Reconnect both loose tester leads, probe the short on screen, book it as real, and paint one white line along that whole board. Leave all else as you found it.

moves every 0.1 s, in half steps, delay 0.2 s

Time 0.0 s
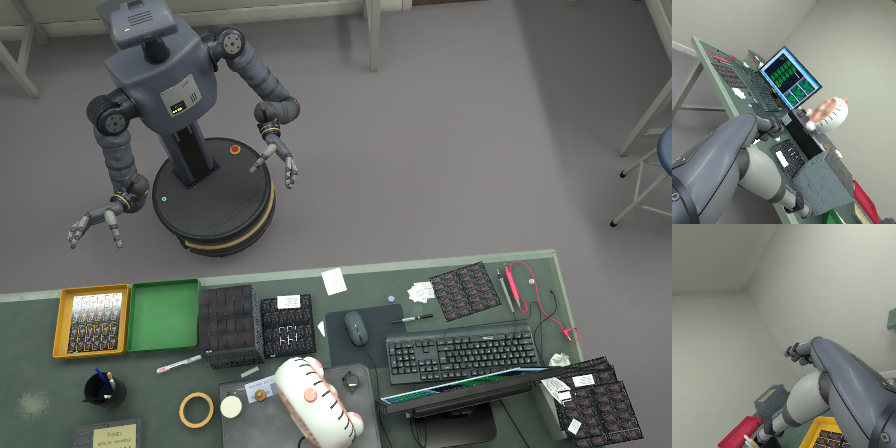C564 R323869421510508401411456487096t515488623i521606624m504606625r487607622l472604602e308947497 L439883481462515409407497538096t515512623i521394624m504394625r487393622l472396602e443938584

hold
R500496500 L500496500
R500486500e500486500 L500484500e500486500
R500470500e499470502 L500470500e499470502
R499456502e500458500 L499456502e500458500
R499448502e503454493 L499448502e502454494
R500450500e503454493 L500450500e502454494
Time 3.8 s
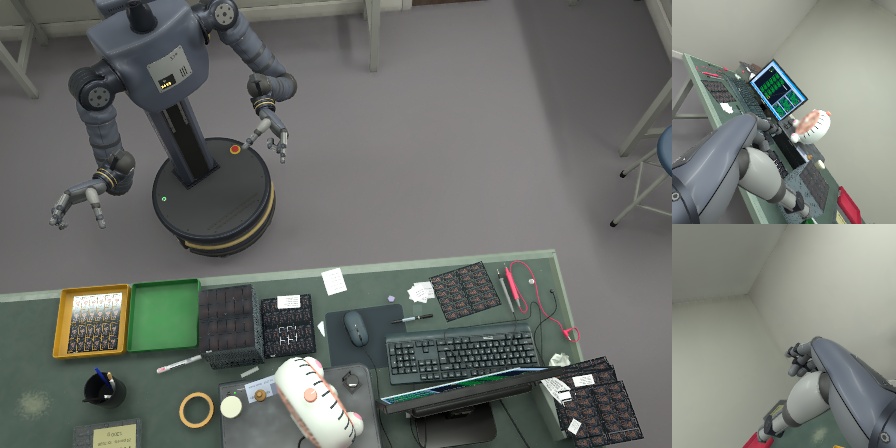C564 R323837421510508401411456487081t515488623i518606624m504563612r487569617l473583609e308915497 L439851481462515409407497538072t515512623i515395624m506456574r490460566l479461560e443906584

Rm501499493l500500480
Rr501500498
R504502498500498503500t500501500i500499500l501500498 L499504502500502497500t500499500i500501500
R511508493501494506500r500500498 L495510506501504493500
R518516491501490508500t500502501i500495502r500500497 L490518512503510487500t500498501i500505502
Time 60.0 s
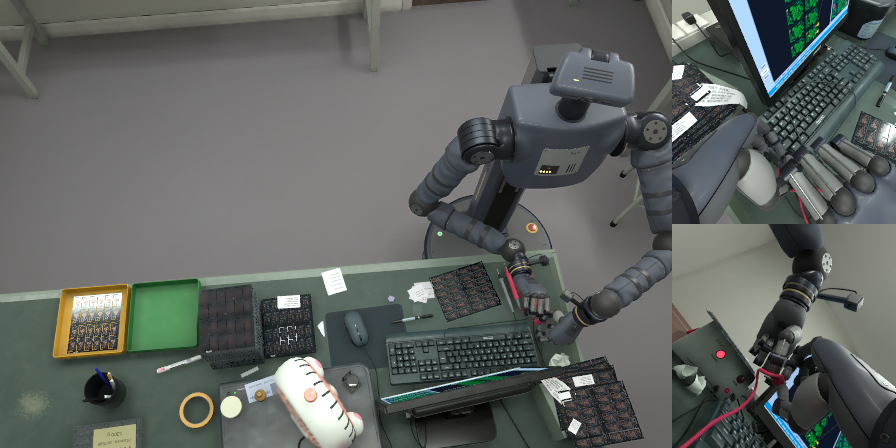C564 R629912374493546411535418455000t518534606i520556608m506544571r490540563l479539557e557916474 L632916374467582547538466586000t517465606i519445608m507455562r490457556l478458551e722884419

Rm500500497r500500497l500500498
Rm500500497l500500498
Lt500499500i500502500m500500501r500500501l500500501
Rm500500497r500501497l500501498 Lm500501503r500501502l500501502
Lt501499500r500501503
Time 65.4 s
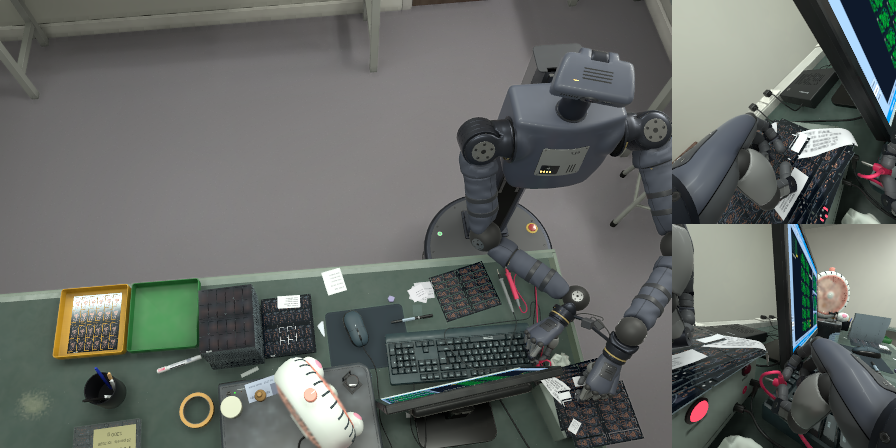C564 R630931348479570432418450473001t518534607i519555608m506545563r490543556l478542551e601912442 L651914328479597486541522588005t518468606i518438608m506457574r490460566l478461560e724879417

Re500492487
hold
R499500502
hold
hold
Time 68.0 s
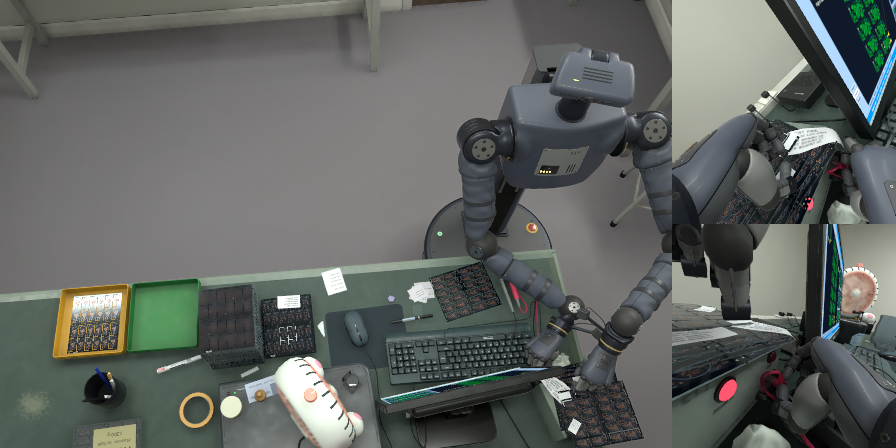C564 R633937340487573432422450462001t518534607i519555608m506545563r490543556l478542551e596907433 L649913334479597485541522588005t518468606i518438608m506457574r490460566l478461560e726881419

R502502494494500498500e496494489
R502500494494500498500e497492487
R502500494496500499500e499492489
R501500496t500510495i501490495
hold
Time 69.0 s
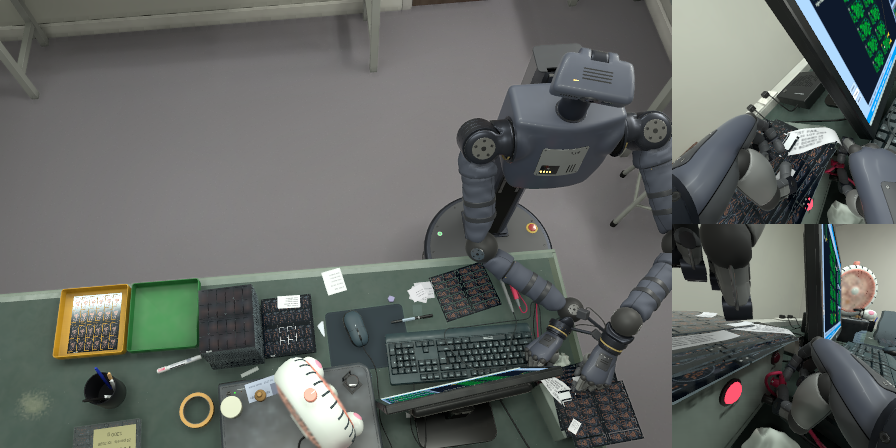C564 R633937339488569428421450465001t518534607i518555609m506545563r490543556l478542551e595905430 L649913334479597485542522588005t518468606i518438608m506457574r490460566l478461560e726881418

hold
R501502498m500500499
R501502496l500500499
R502500494
R503500493e500490490
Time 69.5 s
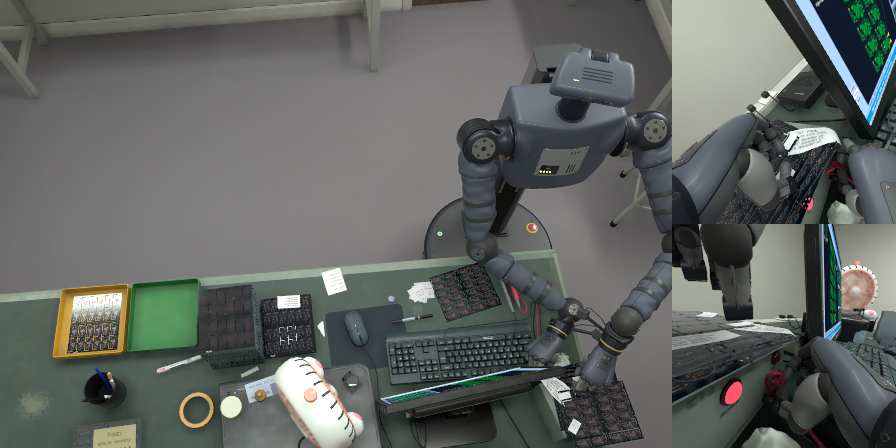C564 R633937338488569428421450465001t518534607i519555609m506545563r490543556l478542551e595905430 L649913334479597485542522588005t518468606i518438608m506457574r490460566l478461560e726881418

R503500490e500488484
R503500490e498488486
hold
hold
hold
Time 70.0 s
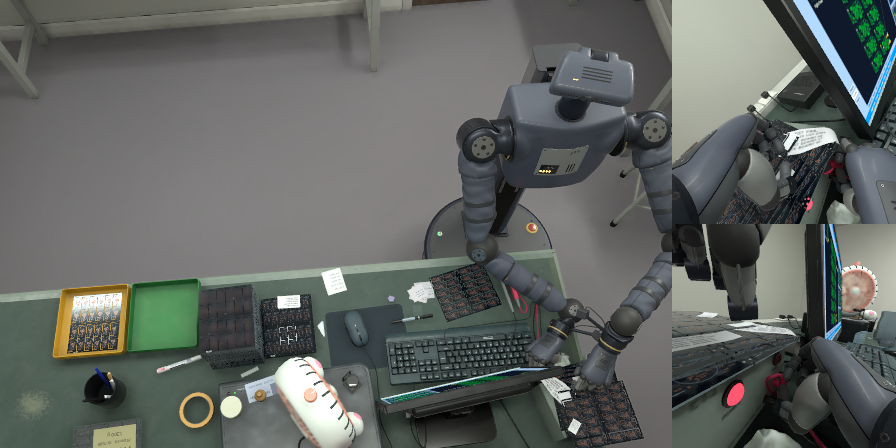C564 R633937338488569428421450465000t517534607i519555609m506545562r490543556l478542551e595904428 L649913334479597485542522588005t518468606i518438608m506457574r490460566l478461560e726881418

R502502494
R501502498
R500502500
R499502502
hold
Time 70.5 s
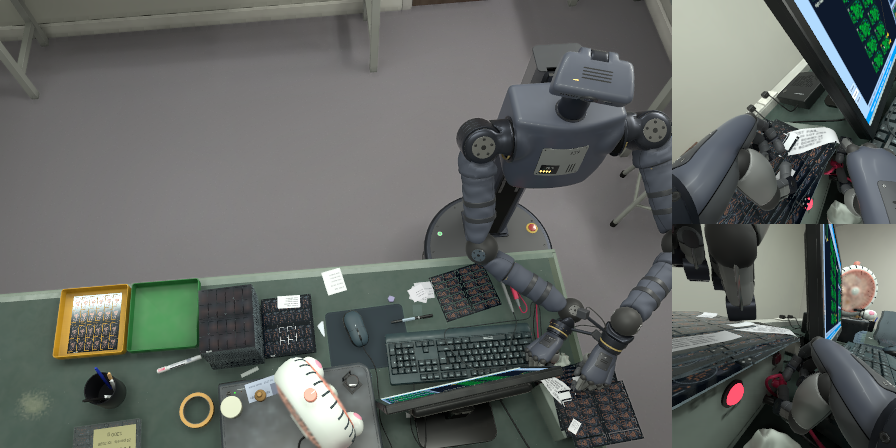C564 R633937338488569428421450465000t517534607i519555609m506545562r490543556l478542551e595904428 L649913334479597485542522588005t518468606i518438608m506457574r490460566l478461560e726881419

hold
R500500503500502500500
R499500504500504500500
R499500504502506501500
R499500504502506501500
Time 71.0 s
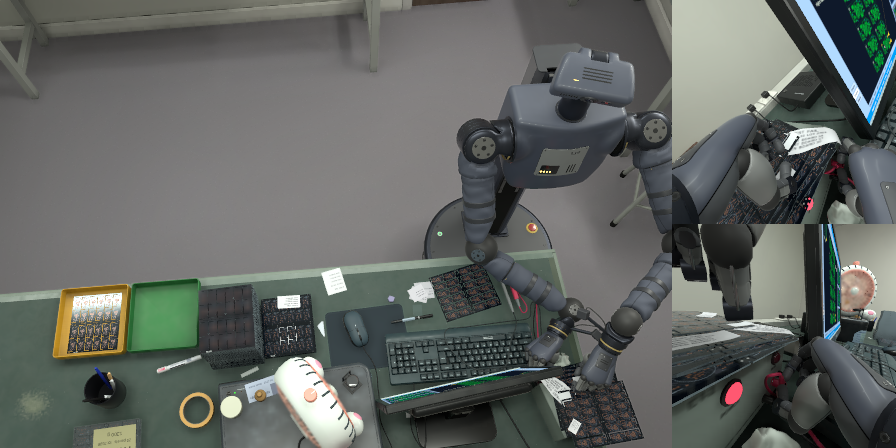C564 R633937339488569428421450465000t518534607i519555609m506545562r490543556l478542551e595904428 L649913334479597485541522588005t518468606i518438608m506457574r490460566l478461560e726881419

R500498503502506501500
R500498503502506501500e503490490
R497498503502506501500e501488486
R497498503502506501500e502490488
R499498504503504500500e503492493
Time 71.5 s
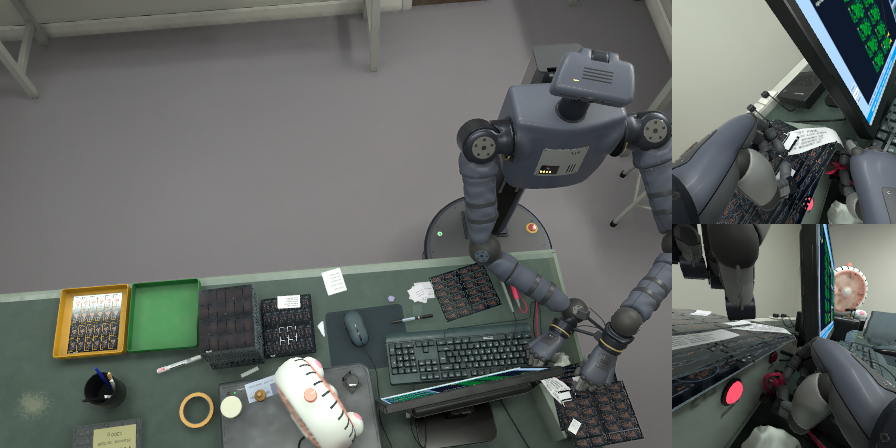C564 R633937340483570430420449469001t518534607i519555609m506545562r490543556l478542551e597903427 L649913334479597485542522588005t518468606i518438608m506457574r490460566l478461560e726881418

R500498503503504500500e503492493
Re502494494
hold
hold
R501500496498498499500
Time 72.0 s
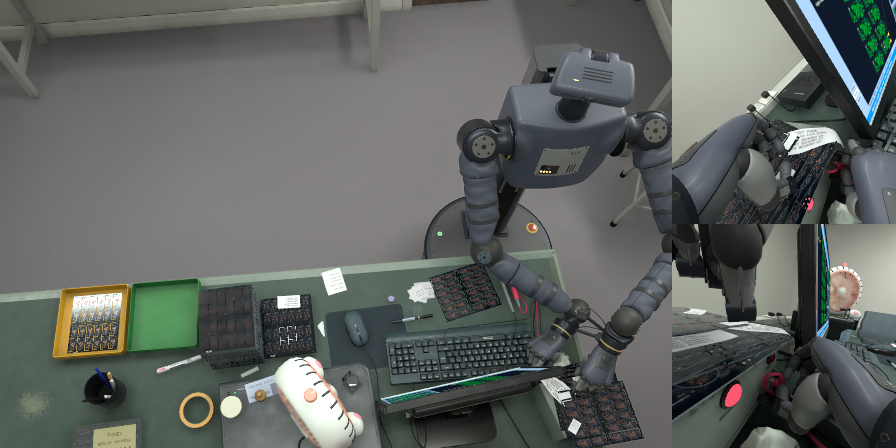C564 R632937340481571432419450471001t518534607i519555609m506545562r490543556l478542551e597901425 L649913334479597485542522588005t518468606i518438608m506457574r490460566l478461560e726881419

R503500493e498492490
R503500490498496499500e497490487
R503500490498496499500e496490489
R501502496498498499500
hold
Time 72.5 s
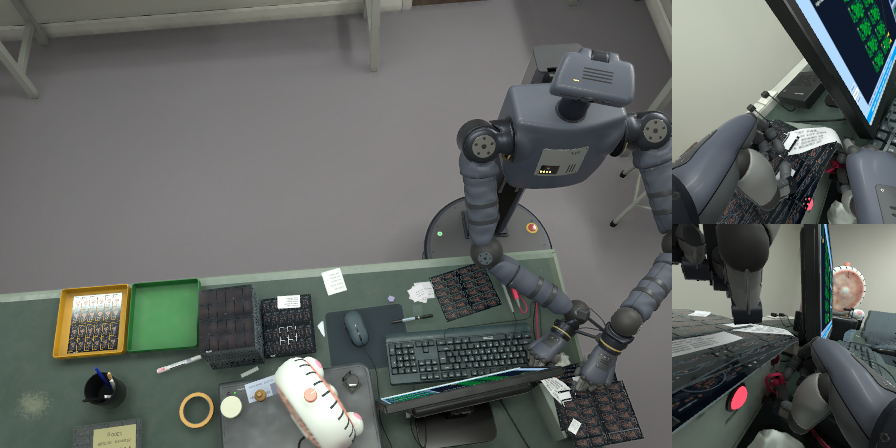C564 R633937339483570431419450470001t518534607i519555609m506545562r490543556l478542551e597900424 L649913334479597485542522588005t518468606i518438608m506457574r490460566l478461560e726881419

hold
R501500496
R502500494e502490491
R503500493e503486487
R503500490e504488488
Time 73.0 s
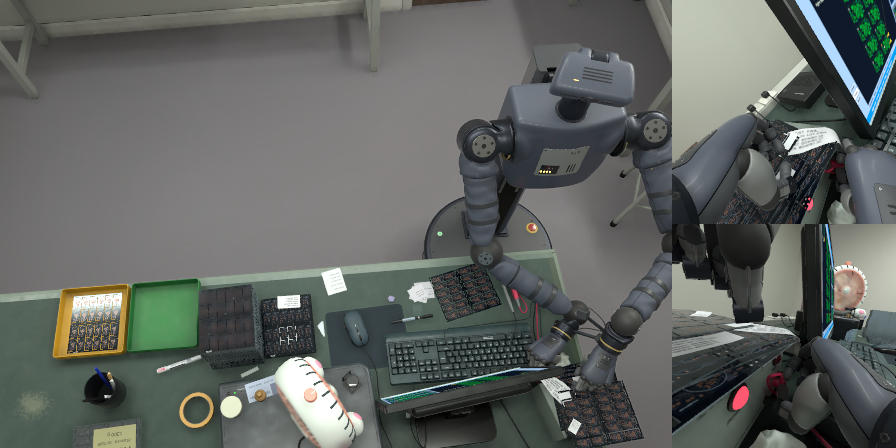C564 R633937338483570430419450470001t518534607i519555609m506545562r490543556l478542551e597899423 L649913334479597485542522588005t518468606i518438608m506457574r490460566l478461560e726881419

R504500488
R504500485
hold
hold
hold
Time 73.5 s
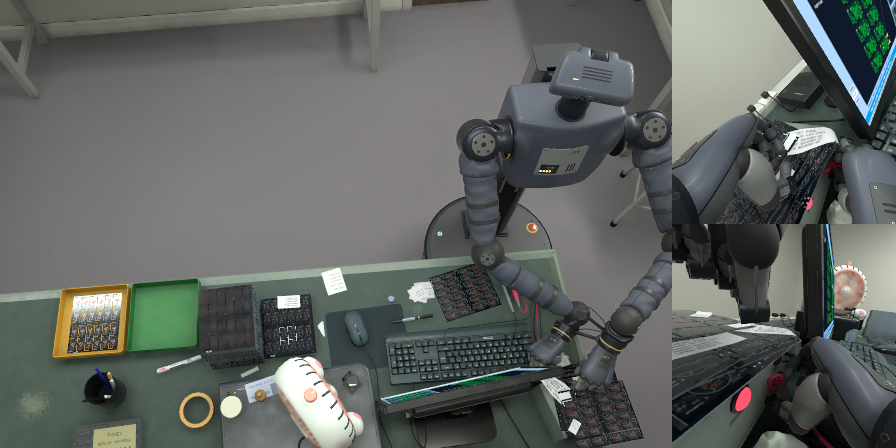C564 R633937338483570430419450470001t517534607i519555608m506545562r490543556l478542551e597897421 L649913334479597485542522588005t518468606i518438608m506457574r490460566l478461560e726881418

R503500493
R503500497
R502500501
R499500504
hold
hold
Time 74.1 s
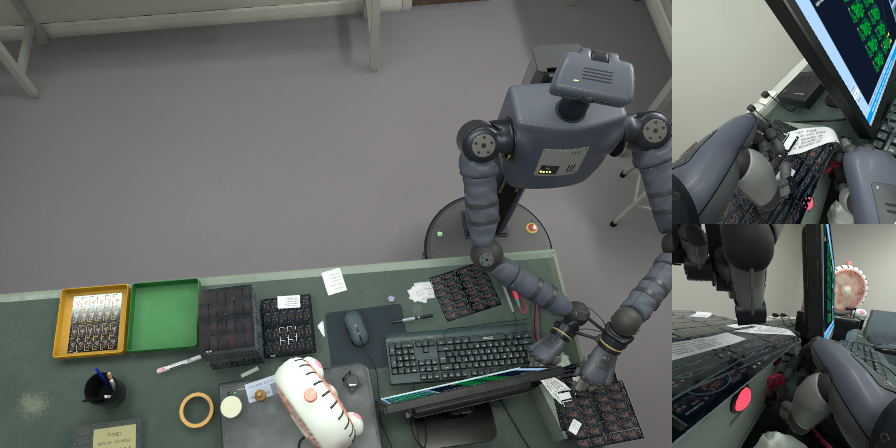C564 R633937338483570430419450470000t517534607i519555609m506545562r490543556l478542551e597897421 L649913334479597485541522588005t518468606i518438608m506457574r490460566l478461560e726881418

hold
Rt503520488i504483488m500500501l500500501 L511488506
R502500501t501511493i502492494m500499505r500498504l501499503 L524472512
Rt501501498i500503498m500499509r500496506l501498506 L542452518
Rt500497499i499507499m500499510r500498505l501498507 L554440525
Ri499508500 L561438529502502501500
